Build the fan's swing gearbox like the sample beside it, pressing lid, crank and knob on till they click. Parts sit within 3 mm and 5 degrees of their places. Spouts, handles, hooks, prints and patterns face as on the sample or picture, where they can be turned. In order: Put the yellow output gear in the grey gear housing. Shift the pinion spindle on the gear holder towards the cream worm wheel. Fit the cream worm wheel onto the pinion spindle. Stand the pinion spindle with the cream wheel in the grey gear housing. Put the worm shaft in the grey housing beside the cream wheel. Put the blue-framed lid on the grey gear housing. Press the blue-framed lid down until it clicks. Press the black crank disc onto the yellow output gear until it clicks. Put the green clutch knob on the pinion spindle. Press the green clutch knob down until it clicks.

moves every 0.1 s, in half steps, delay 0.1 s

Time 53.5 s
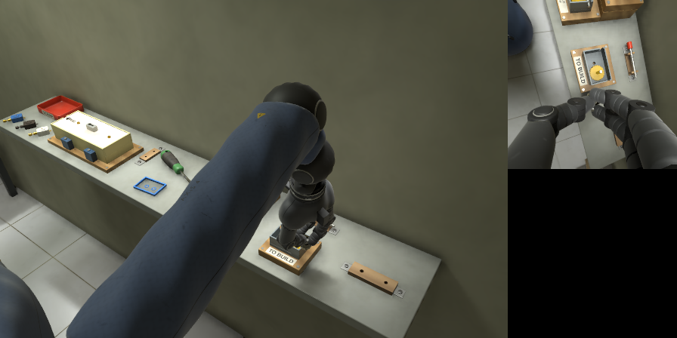C537 R520659404502595530578480560000t500492675i515505675m485510678e460589288

R490496508492500500500t500502499i500501501m500492497e513486520
R489496510492498500500e509474519
R489496511492498500500e508472517
R489498510492500498500e507474519
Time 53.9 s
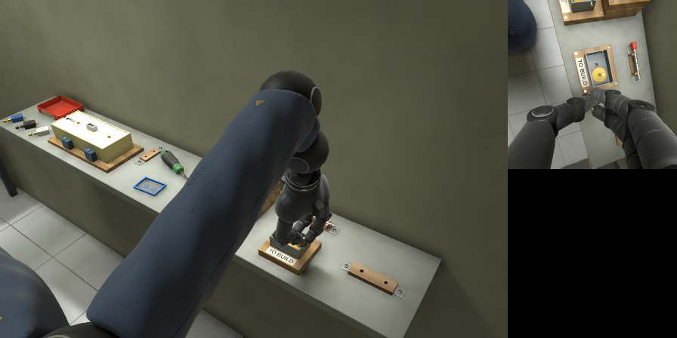C537 R519659406502597524577483561000t500491676i515506676m485510678e463587292

R492496508492500498500e506474516
R490496508494500498500e506478516
R489496510494500500500e507476519
R489496511492500500500e509474521
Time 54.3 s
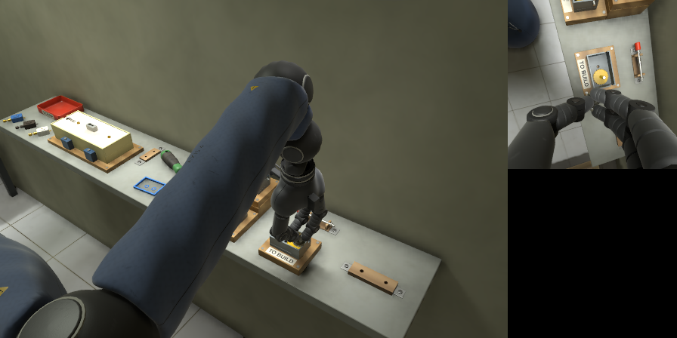C537 R517659407503598518577486562000t500491676i515506676m485510678e464582296

R488496513492498498500e509470527
R488496515490498497500
R486496513490500499500
R486496513490500499500e508460533
